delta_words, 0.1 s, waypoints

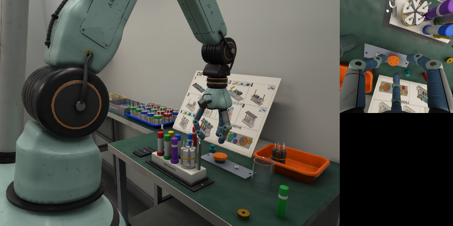R 137 253 701, 0 100 0, -44 0 90, 53, tips 0 -34 147, 30 18 146, -30 17 146. Base. Camera 360, 0 25 97, 100 0 0

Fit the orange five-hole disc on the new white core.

R right 13 down 25 away 16 ccw 1 open 1t500500500i501500500m500500500 B500500500
